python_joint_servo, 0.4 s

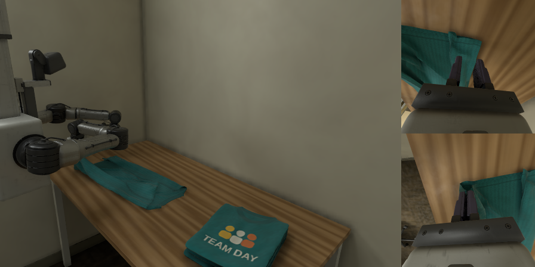R joints 84 -8 -91 90 76 -71 12, 407 232 115, 9 34 -94, 100 -6 7, 3. L joints 91 28 -98 68 93 -91 -55, 636 214 112, -9 10 -99, 99 -8 -10, 26. Torso joints 209. Base. Camera -346 -1194 690, 77 57 -29, 60 -80 3
right.servo_j([1.473, -0.132, -1.586, 1.576, 1.328, -1.238, 0.214])
right.gripper.move(0.003)
left.servo_j([1.593, 0.485, -1.717, 1.193, 1.625, -1.588, -0.957])
left.gripper.move(0.026)
torso.move(0.209)
base.move(0.000, 0.000, 0.000)

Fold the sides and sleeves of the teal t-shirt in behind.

right.servo_j([1.467, -0.146, -1.629, 1.491, 1.286, -1.193, 0.137])
right.gripper.move(0.004)
left.servo_j([1.591, 0.486, -1.718, 1.194, 1.624, -1.586, -0.957])
torso.move(0.210)
